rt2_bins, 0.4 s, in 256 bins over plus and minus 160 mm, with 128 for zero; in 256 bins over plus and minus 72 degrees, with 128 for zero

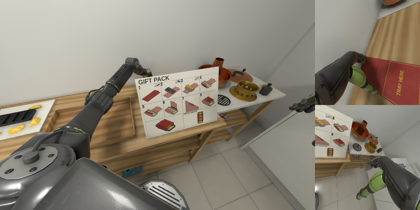R 391 -262 285, 0 0 -100, 100 0 0, 96, tips 15 -12 123, 21 106 124, 4 106 125, -13 107 122, -28 104 102. L 681 368 45, 1 0 -100, -99 16 -1, 96, tips 15 12 123, 21 -106 124, 4 -106 125, -13 -107 122, -28 -104 102. Base. Head 23 46. Camera 96 32 515, 63 27 -73, 40 -92 0

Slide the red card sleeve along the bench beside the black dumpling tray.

0 128 128 128 128 128 128 0 128 128 128 128 128 128 128 128 128 128 128 128 128 128 128 127 128 127 128 128 128 0 128 128 128 128 128 128 128 128 128 128 128 128 128 128 128 128 128 128 128 128
